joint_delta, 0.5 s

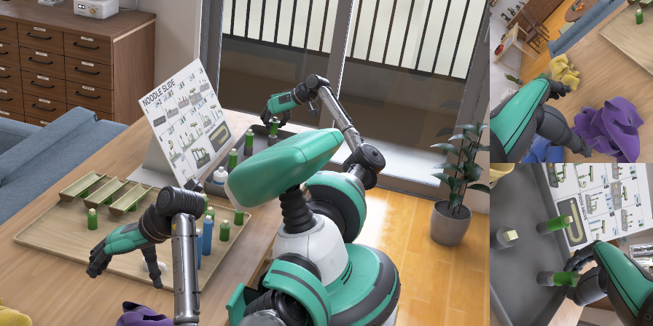R joints 135 104 -82 67 99 -77 -73, 420 -751 83, 22 -38 -90, 90 44 3, 20, tips 14 26 124, 24 61 125, 6 61 125, -10 43 56, -22 42 50. L joints 153 86 -72 130 103 -105 46, 397 289 206, 0 0 -100, -100 0 0, 96, tips 15 12 123, 21 -106 124, 4 -106 125, -13 -107 122, -28 -104 102. Torso joints 63. Base. Camera -65 1146 975, 25 -84 -47, -94 -33 9

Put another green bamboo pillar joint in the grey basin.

R492513478511516525495493t500502499i499499499m500499499r500500500l501499500 L500499500500500500500500 B500500500
